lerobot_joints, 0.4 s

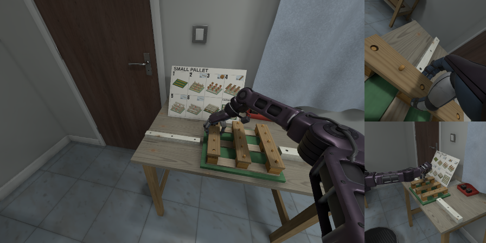R joints 91 35 -95 59 125 -67 -64, 596 -145 68, 0 0 -100, 19 98 0, 45, tips 13 10 105, 20 68 105, 6 68 105, -8 35 47, -18 35 43. Torso joints 550. Base. Camera 138 -2 488, 79 0 -62, 0 -100 0
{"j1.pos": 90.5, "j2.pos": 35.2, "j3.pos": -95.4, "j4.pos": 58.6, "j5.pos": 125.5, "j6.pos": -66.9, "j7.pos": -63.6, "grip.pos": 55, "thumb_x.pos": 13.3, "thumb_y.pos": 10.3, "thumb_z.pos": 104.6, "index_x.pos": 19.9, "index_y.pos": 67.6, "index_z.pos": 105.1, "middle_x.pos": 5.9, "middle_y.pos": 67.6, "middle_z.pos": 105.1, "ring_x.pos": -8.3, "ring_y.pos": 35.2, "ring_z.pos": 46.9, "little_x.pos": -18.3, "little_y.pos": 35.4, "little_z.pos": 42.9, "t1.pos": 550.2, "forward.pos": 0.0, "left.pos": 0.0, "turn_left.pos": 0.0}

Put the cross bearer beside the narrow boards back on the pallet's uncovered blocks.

{"j1.pos": 89.4, "j2.pos": 35.2, "j3.pos": -95.2, "j4.pos": 58.6, "j5.pos": 125.1, "j6.pos": -66.1, "j7.pos": -64.1, "grip.pos": 37, "thumb_x.pos": 13.9, "thumb_y.pos": 32.1, "thumb_z.pos": 100.6, "index_x.pos": 18.9, "index_y.pos": 56.2, "index_z.pos": 103.5, "middle_x.pos": 5.5, "middle_y.pos": 56.1, "middle_z.pos": 102.5, "ring_x.pos": -8.4, "ring_y.pos": 35.4, "ring_z.pos": 46.6, "little_x.pos": -18.0, "little_y.pos": 35.4, "little_z.pos": 43.0, "t1.pos": 550.2, "forward.pos": -0.1, "left.pos": 0.1, "turn_left.pos": 0.0}
